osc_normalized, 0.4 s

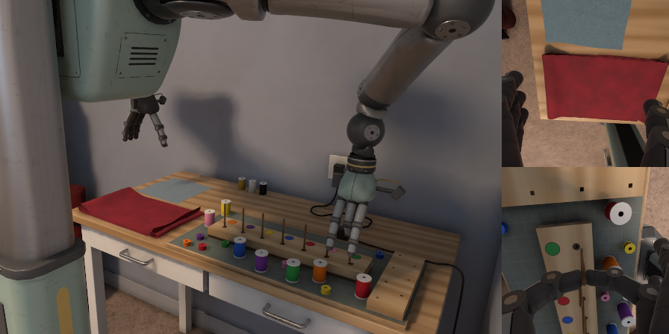R 392 -401 114, -6 0 -100, -100 -2 6, 0, tips 0 -11 128, 23 79 144, 0 6 130, -23 80 144. L 481 318 213, 0 0 -100, 0 -100 0, 126, tips 0 76 145, 23 -74 147, 0 -74 147, -23 -74 147. Base. Camera -423 -632 501, 82 50 -28, 53 -85 3

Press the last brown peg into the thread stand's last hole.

[0.038, -0.017, -0.006, 0.000, 0.000, 0.000, 1.00, 0.000, 0.000, 0.000, 0.000, 0.000, 0.000, 0.000, 0.000, 0.000, 0.000, 0.000, 0.000, 0.000, 0.000, 0.000, 0.000, 0.000, 0.000, -1.00, 0.000, 0.000, 0.000, 0.000, 0.000, 0.000, 0.000, 0.000, 0.000, 0.000, 0.000, 0.000, 0.000, 0.000, 0.000]
